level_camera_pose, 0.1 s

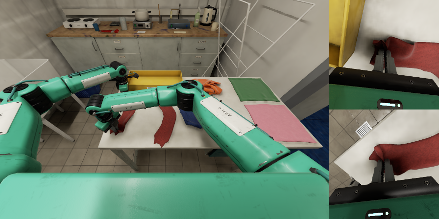R -274 551 293, 0 100 1, 42 0 91, 4. L -258 551 557, 0 100 0, 20 0 -98, 4. Base. Head 0 52. Camera 1426, 0 79 62, 100 0 0
R431638323500600501542500591004 L435638389500600500520500402004 B500500500 E500500

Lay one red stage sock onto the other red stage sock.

R432638323500600500542500591006 L435638389500600499520499402006
